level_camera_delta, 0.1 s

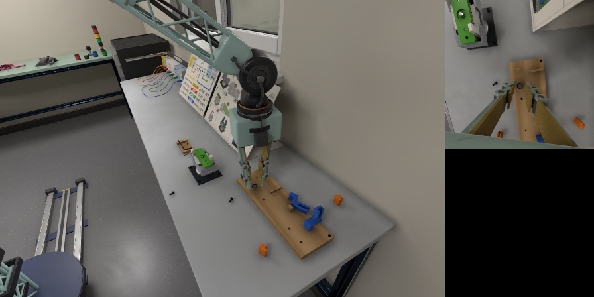R 60 496 511, 0 100 0, 98 0 20, 29. Base. Camera 557, -5 58 81, 100 8 0

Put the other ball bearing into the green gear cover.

R500508500500500500500 B500500500
